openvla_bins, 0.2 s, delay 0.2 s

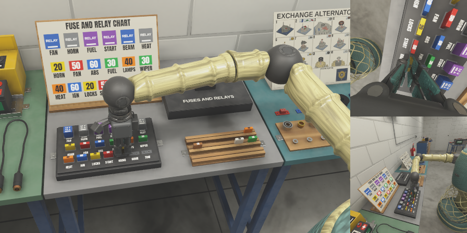R -162 98 1123, -6 70 71, -20 -71 68, 8. Base. Camera 1747, 6 -70 -71

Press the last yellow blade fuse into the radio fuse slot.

128 128 128 128 128 128 0 128 128 128
